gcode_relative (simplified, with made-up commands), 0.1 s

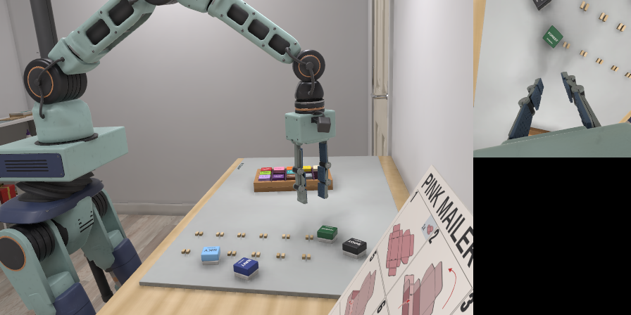R 631 28 89, 0 0 -100, -77 -63 0, 44. Base. Camera 703 -858 401, -26 94 -24, 97 25 -8

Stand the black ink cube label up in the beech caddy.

G91 G1 X13.1 Y-22.8 Z-0.3 A0.3 B0.0 C2.6 S44.0
